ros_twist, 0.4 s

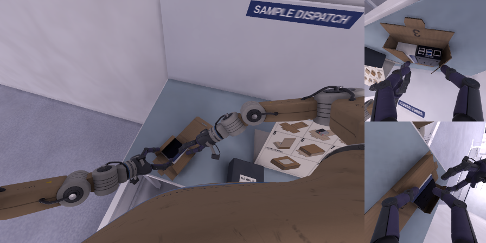R 285 -103 62, 5 73 -68, 5 68 73, 28, tips 0 -21 146, 0 23 147. L 301 -9 64, 31 -76 -58, 84 50 -21, 66, tips 0 41 145, 0 -41 147. Base. Head -18 57. Camera 81 -23 643, 52 -17 -84, -31 -95 0

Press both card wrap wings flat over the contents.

right_twist: {linear: {x: 0.000, y: 0.001, z: 0.000}, angular: {x: 0.00, y: 0.00, z: 0.00}}
right_gripper: {position: 0.034}
right_thumb: {thumb_x: 0.000, thumb_y: -0.005, thumb_z: -0.001}
right_index: {index_x: 0.000, index_y: 0.000, index_z: 0.000}
left_twist: {linear: {x: 0.000, y: 0.000, z: 0.000}, angular: {x: 0.00, y: 0.00, z: 0.00}}
left_gripper: {position: 0.065}
left_thumb: {thumb_x: 0.000, thumb_y: 0.000, thumb_z: 0.000}
left_index: {index_x: 0.000, index_y: 0.000, index_z: 0.000}
cmd_vel: {linear: {x: 0.000, y: 0.000}, angular: {z: 0.000}}
head: {pan: 0.00, tilt: 0.00}
